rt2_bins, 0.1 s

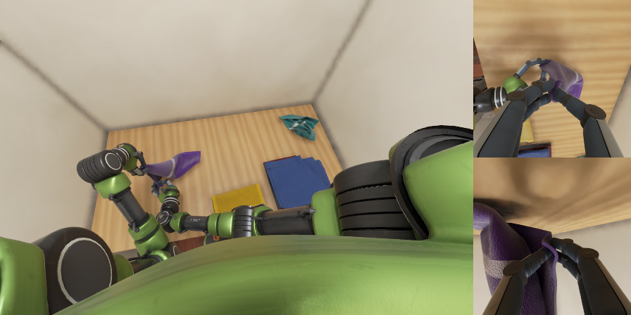R 420 313 902, 70 57 -43, -64 77 0, 0, tips 0 -6 146, 12 5 147, -12 5 147. L 436 301 1078, 9 0 -100, 99 -9 9, 0, tips 0 9 145, 12 -4 147, -12 -8 145. Base. Head -12 64. Camera 93 -10 1722, 43 -9 -90, -21 -98 0

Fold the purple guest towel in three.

0 124 119 133 123 133 133 255 128 128 128 128 128 128 128 128 128 130 128 131 128 127 127 255 128 128 128 128 128 128 128 128 128 128 128 128 128 128
